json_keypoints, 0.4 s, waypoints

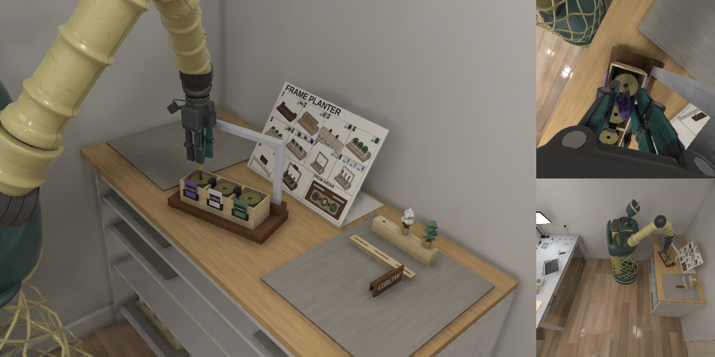R 614 -103 177, 1 -1 -100, 95 31 1, 29. Base. Camera -118 -1201 915, 57 63 -53, 76 -65 4
{"arm": {"points": [613.3, -101.9, 297.4, 591.0, -110.6, 177.3, 637.8, -95.2, 177.6]}, "base": [0.0, 0.0, 0.000]}

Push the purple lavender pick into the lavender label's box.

{"arm": {"points": [613.1, -101.8, 289.7, 595.9, -108.8, 169.5, 632.6, -96.7, 169.8]}, "base": [-0.1, 0.0, 0.000]}
